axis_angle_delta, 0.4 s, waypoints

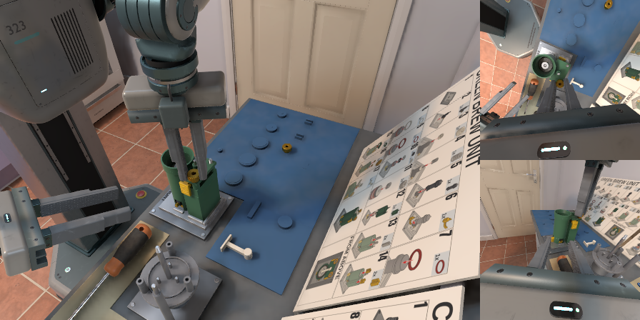R 435 -191 99, 39 86 -34, 91 -42 0, 46. L 539 -102 148, 1 0 -100, 86 51 1, 20. Camera 808 -386 538, -38 61 -70, 87 49 -4

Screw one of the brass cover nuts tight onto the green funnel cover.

right position: 0.0 0.0 0.0; rotation: -0.78 0.19 -0.60 0.4
left position: 0.0 -0.1 0.0; rotation: 0.01 0.00 -1.00 58.0; gripper: 0.0
